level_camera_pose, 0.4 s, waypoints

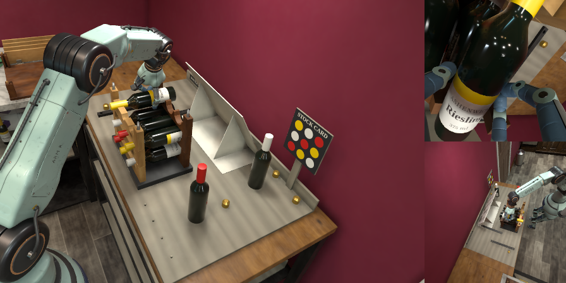R -171 622 981, -18 91 36, -46 -40 79, 45, tips 0 -63 146, 9 12 144, -6 12 146. Base. Camera 868, 7 65 76, 99 -11 0
R457656495482591536454460579045t500500500i500500500m500500500 B500500500

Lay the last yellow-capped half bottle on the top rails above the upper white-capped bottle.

R459649492482592536454460579132t500481501i550523502m444525498
